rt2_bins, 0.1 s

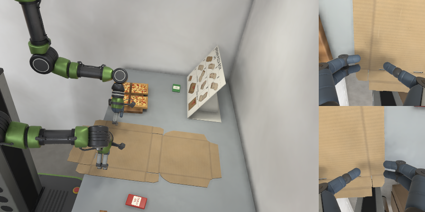R 408 -84 884, 0 0 -100, -3 -100 0, 46, tips 0 -32 130, 12 31 131, -12 31 131. L 415 166 885, 1 0 -100, -3 -100 0, 46, tips 0 32 129, 12 -31 131, -12 -31 131. Base. Camera 600 -808 1828, 1 77 -64, 99 6 9

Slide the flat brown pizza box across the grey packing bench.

0 129 129 127 128 129 128 161 128 128 128 128 128 128 128 128 128 129 129 127 128 129 128 161 128 128 128 128 128 128 128 128 128 128 128 128
